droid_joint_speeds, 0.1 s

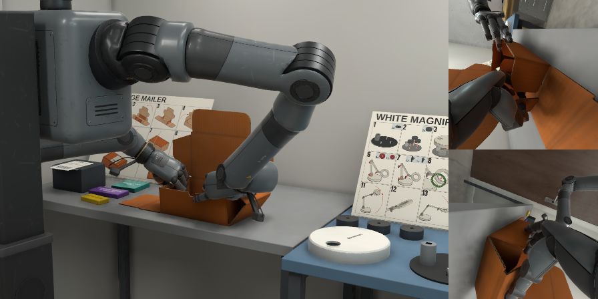R joints 54 74 -104 122 65 22 -88, 477 -90 76, 81 46 -37, -51 86 -5, 96, tips 14 -25 117, 31 119 117, 6 64 126, -13 40 67. L joints 2 34 -31 115 40 -45 -65, 529 108 35, 62 1 -78, -3 100 -1, 0, tips 17 -38 107, 24 -52 109, 6 -45 63, -14 -43 57. Torso joints 750. Base. Camera -765 -1060 494, 77 60 -19, 62 -79 1

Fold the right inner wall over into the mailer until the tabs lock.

[0.04, 0.21, 0.04, 0.23, -0.02, -0.08, 0.04, 0.00, 0.000, 0.000, 0.000, 0.000, 0.000, 0.000, 0.000, 0.000, 0.000, 0.000, 0.000, 0.000, -0.01, 0.00, 0.00, 0.01, -0.01, 0.00, 0.00, 1.00, 0.000, 0.000, 0.000, 0.000, 0.000, 0.000, 0.000, 0.000, 0.000, 0.000, 0.000, 0.000, 0.000, 0.000, 0.000, 0.00]
